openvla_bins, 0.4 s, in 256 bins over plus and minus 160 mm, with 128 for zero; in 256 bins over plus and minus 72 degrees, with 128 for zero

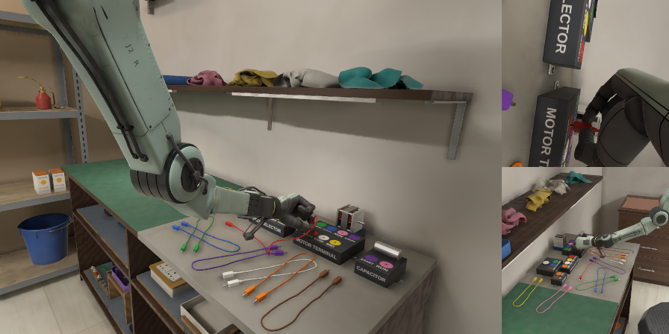R 201 186 943, 86 51 3, 20 -38 90, 0, tips 20 43 128, 25 68 132, 8 54 76, -13 51 68. Base. Camera 468, 3 -97 -25

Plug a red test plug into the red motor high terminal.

128 139 127 128 128 128 0 128 129 127 128 127 127 128 128 128 128 128 128 128 128 128
